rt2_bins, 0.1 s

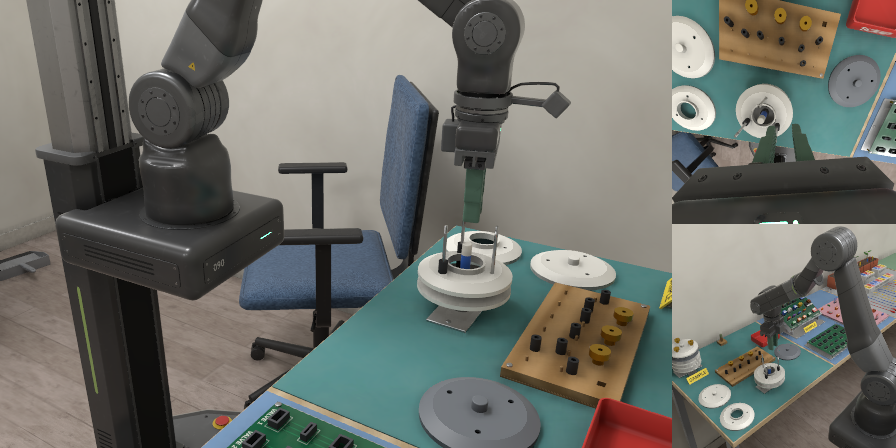R 540 5 179, 0 0 -100, 20 -98 0, 22. Base. Camera 745 -754 480, -44 81 -39, 88 47 0

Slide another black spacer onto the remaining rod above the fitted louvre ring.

0 143 124 117 128 128 128 203 128 128 128
